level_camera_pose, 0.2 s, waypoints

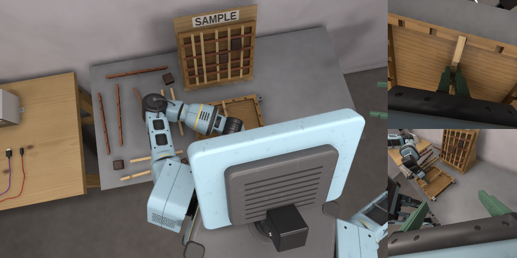R 640 764 281, -75 58 31, 40 3 91, 110. L 177 1077 210, 14 99 3, -97 14 -20, 11. Base. Camera 1113, 0 98 22, 100 0 0
R660691320425558531540503591110 L544769302514599503403514480011 B500500500

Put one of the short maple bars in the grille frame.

L544770302514599503403514481000
